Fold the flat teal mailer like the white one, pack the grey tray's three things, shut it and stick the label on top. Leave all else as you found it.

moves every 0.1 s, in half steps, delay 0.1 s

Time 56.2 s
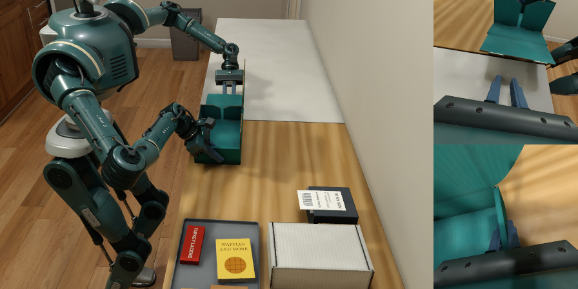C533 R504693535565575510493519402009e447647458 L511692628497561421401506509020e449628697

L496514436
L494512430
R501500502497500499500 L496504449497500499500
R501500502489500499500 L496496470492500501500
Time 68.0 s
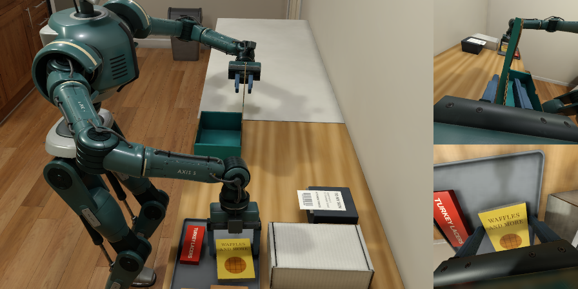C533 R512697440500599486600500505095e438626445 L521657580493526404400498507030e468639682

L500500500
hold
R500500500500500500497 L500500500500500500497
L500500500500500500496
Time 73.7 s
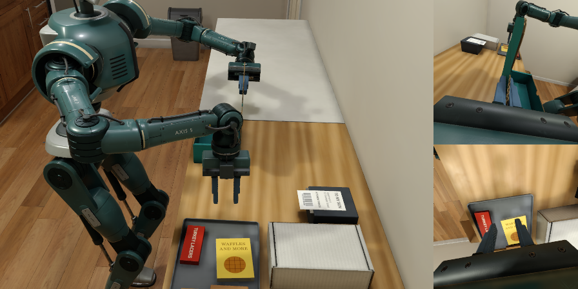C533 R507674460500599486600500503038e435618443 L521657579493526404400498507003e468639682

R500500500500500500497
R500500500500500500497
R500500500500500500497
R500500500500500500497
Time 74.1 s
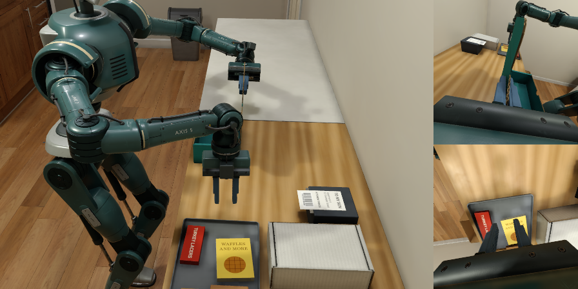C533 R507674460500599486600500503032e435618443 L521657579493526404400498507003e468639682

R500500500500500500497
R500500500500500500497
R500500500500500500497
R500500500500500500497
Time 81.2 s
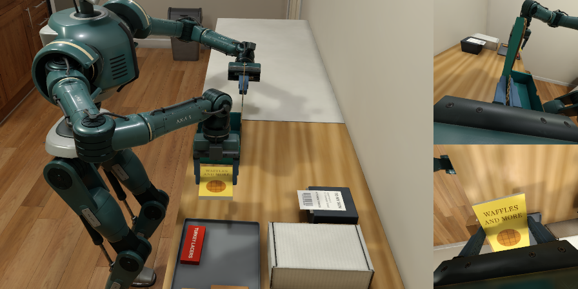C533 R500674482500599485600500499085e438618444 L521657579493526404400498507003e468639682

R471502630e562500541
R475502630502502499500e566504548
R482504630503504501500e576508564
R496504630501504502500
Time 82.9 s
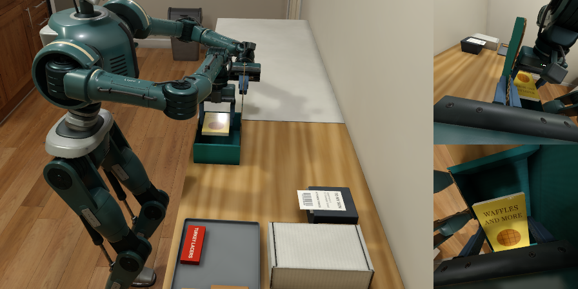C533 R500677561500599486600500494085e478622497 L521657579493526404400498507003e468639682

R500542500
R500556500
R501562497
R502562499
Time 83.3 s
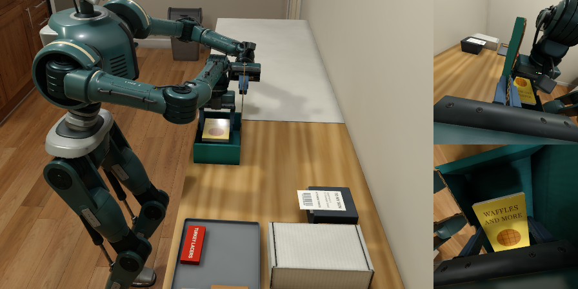C533 R500685561499599486600500494085e478627497 L521657579493526404400498507003e468639682

R500558500
R500546500
R499532498500502500506
R500516500
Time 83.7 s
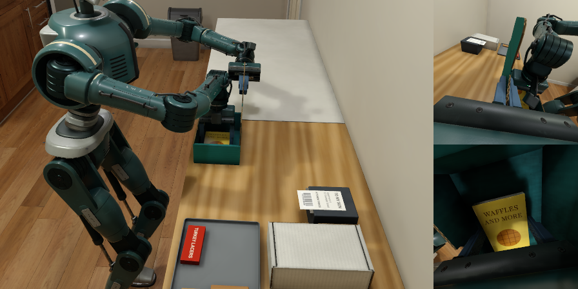C533 R500698561499599486600500494085e476634498 L521657579493526404400498507003e468639682

R498508501
hold
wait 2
R496476501
R496442499
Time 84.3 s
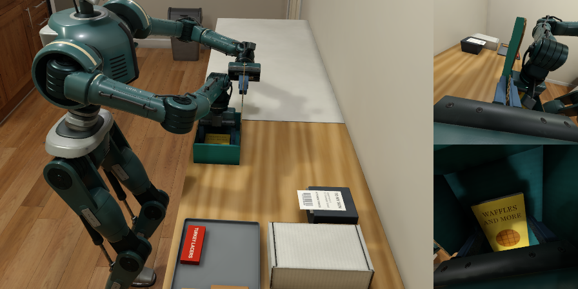C533 R500698561499599486600500493090e476634498 L521657579493526404400498507003e468639682

R500404494e506448487
R498390482500506500497e505436477
R493416439501520497500
R485460391504534494497
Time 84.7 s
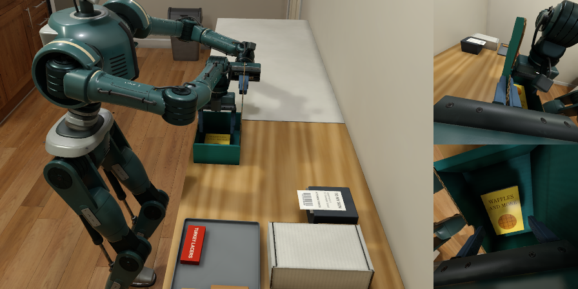C533 R500681560500599486600499492088e477624495 L521657579493526404400498507003e468639682

R485488364506542494500
R484500360506544494497
R484504360504544494500
R484504360505544496497
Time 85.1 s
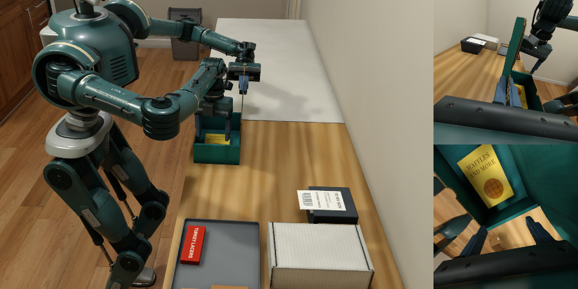C533 R497676530501600491592495461082e462623464 L521657579493526404400498507003e468639682

R485502360505544496500e398490401
R491502362506544494497
R501500361506548492500
R511498360506552492497
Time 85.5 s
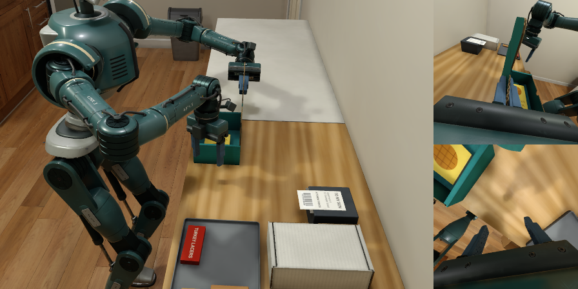C533 R494676505503600495577494437076e446622449 L521657579493526404400498507003e468639682

R517494360506552494500
R516496362506552494497
R515496360506552492500
R517494360506552492497
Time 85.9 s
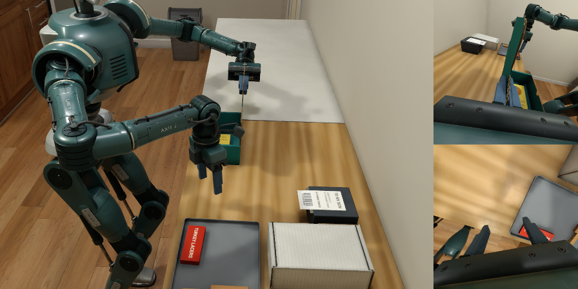C533 R497675475506600498547495412070e428621440 L521657579493526404400498507003e468639682

R517494360506552492500e467486490
R517496360506550492497
R517500360504542492500
R516506362503534495497
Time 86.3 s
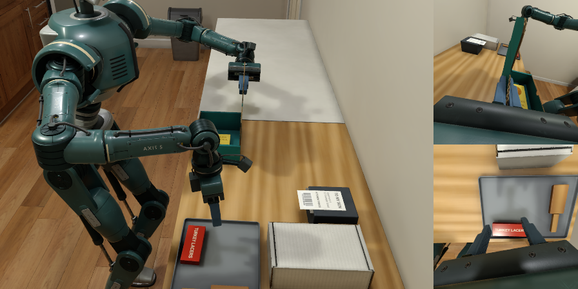C533 R501674445512599500511498401064e419619437 L521657579493526404400498507003e468639682

R515510373501520497500
R514514388499506498497
R511514412
R509512438
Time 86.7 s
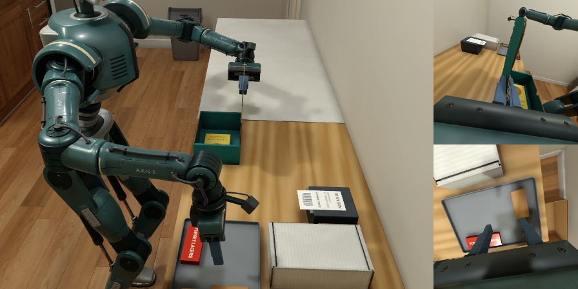C533 R504676418514599500495501400058e424620438 L521657579493526404400498507003e468639682

R506506468
R503502491
hold
hold
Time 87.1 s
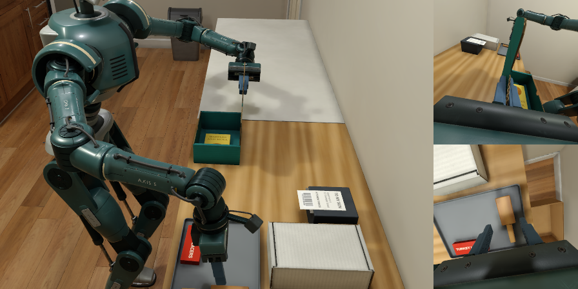C533 R505678409514599499495500400058e428621440 L521657579493526404400498507003e468639682

hold
R503528501500500500497
R504556501500500500497
R506576500
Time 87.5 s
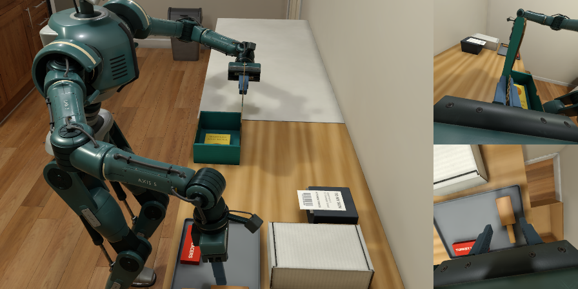C533 R505680410514599499495500400056e428622440 L521657579493526404400498507003e468639682

R506578498
R501564497e515516508
R500544500
R500522500
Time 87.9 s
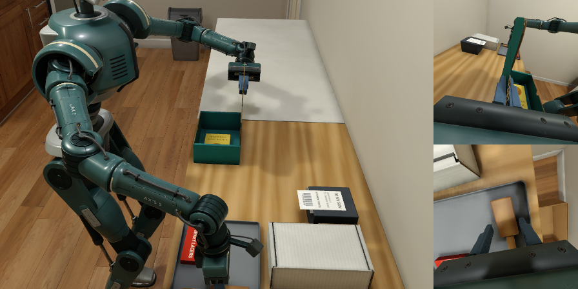C533 R506695410514599500495500400055e431627442 L521657579493526404400498507003e468639682

hold
hold
R500498500500500500497
hold
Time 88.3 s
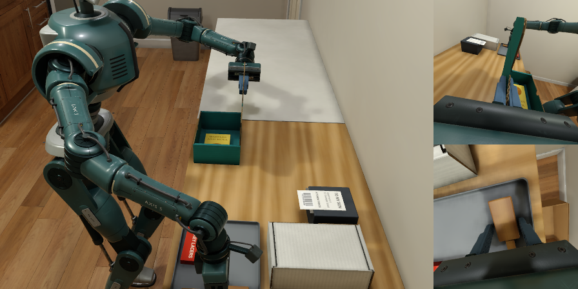C533 R506698410514599499495500400054e432628442 L521657579493526404400498507003e468639682

R500500500500500500497
R500500500500500500497
hold
R500500500500500500497
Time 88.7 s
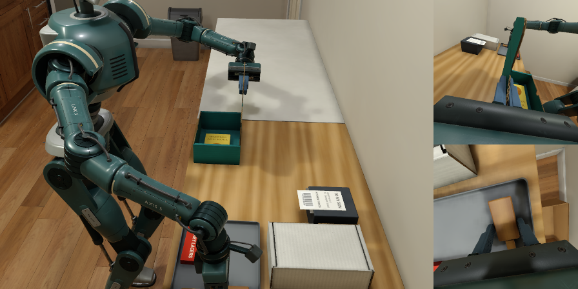C533 R506698410514599499495500400049e432628442 L521657579493526404400498507003e468639682

hold
R500500500500500500497
hold
R500500500500500500497
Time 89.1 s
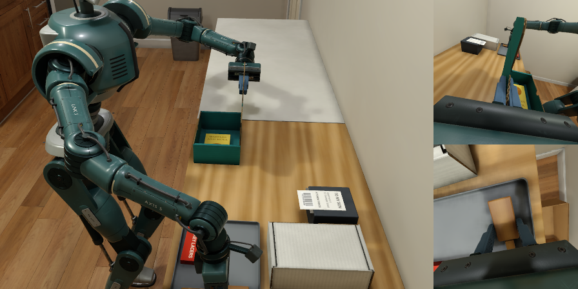C533 R506698410514599499495500400043e432628442 L521657579493526404400498507003e468639682

hold
R500500500500500500497
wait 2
R500478500
R499456504500498500500
R499436523500492500500
R495432548500484500500
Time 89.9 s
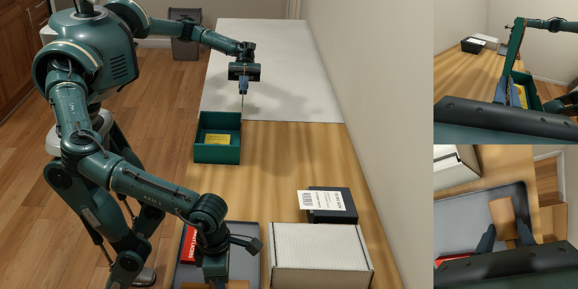C533 R506692410514599499496500400043e431626441 L521657579493526404400498507003e468639682

R492450585501474502500
R488474611501466502500
R489488626500462500500
R487492628502462499500
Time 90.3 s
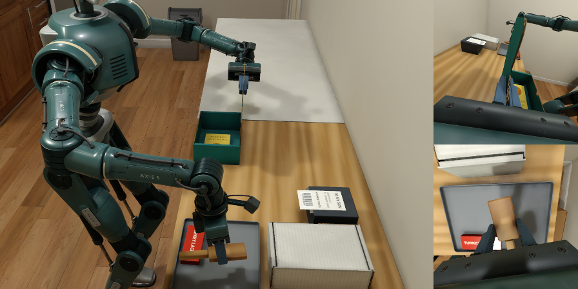C533 R504683429514599502517499401043e423622438 L521657579493526404400498507003e468639682

R487494628503460501500
R487494628501460502500e504496501
R487492628500460500500e511496503
R487492628502460499500e518498505
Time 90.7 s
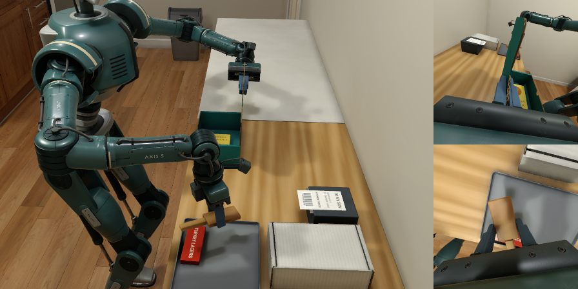C533 R501681456513599505544499410043e420622438 L521657579493526404400498507003e468639682

R487494626503462501500
R487494626501462502500
R487492626501460502500
R487492626503460501500
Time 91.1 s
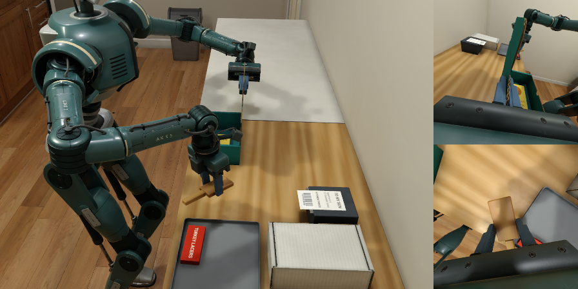C533 R498679483510599509567499426043e426622439 L521657579493526404400498507003e468639682

R487492628502462499500e564504527
R489492626500462500500e573500535
R492494625500462500500
R497496625501464502500
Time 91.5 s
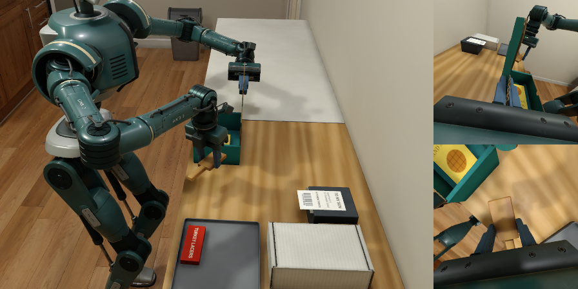C533 R495677510507599511586499448043e440623445 L521657579493526404400498507003e468639682

R504496627503468501500
R510498625502470499500
R514500626502470499500
R515500623500472500500e575500595
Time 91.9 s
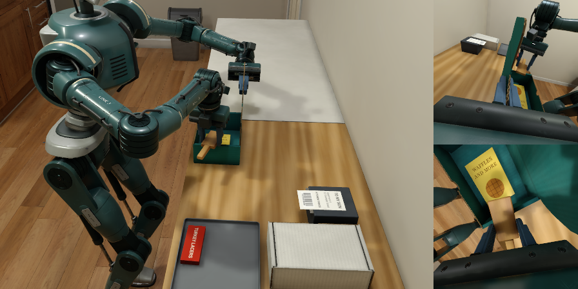C533 R496677536504599513596500470043e458626460 L521657579493526404400498507003e468639682

R517498616500474500500e565496596
R515498604502476499500e551500591
R511500585502480499500e534504573
R507500561501486497500e523502556
